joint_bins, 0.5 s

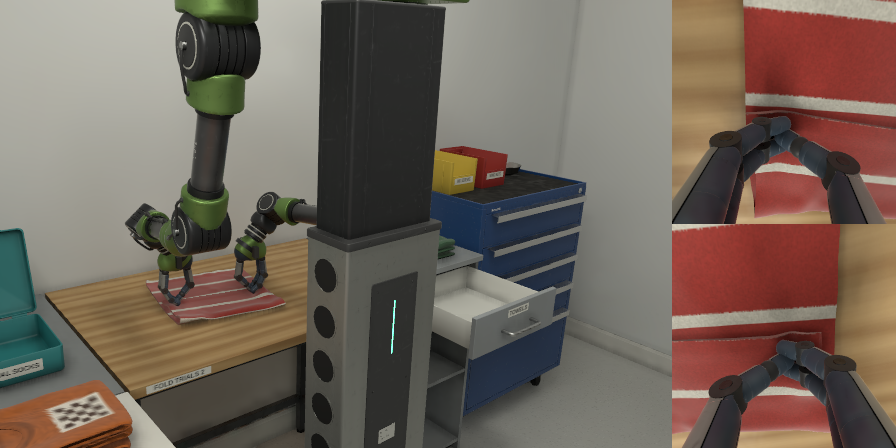R joints -11 -2 88 39 -74 104, 453 -79 822, 0 1 -100, -17 -98 -1, 0, tips 0 1 142, 12 1 145, -12 3 144. L joints -4 9 75 40 -90 81, 501 122 821, 0 0 -100, -18 -98 0, 0, tips 0 0 142, 12 -2 144, -12 -2 145. Torso joints 739. Base. Camera -926 799 1497, 73 -63 -28, -65 -76 3

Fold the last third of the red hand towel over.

132 138 144 122 106 141 73 128 92 138 128 159 135 128 158 135 126 137 143 127 111 145 74 128 163 139 128 97 136 128 98 135 128 128 128 128
